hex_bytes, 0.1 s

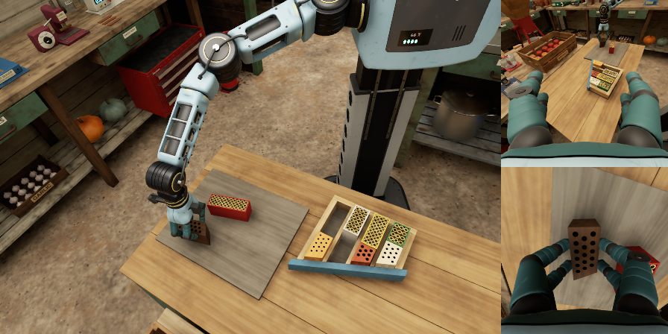R -259 756 437, 0 100 0, 30 0 95, 35, tips 19 -25 130, 19 26 131, -19 26 131, -19 -25 131. L 492 484 300, -93 36 -5, -1 12 99, 112, tips 19 66 131, 19 -66 131, -19 -66 131, -19 66 131. Base. Camera 824, -10 76 64, 99 13 0

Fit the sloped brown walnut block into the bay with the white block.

7FE7FE7C9800800800D2F800800800800800800800800800800800800800800800800800800000800800800800800800800800800800800800800800800
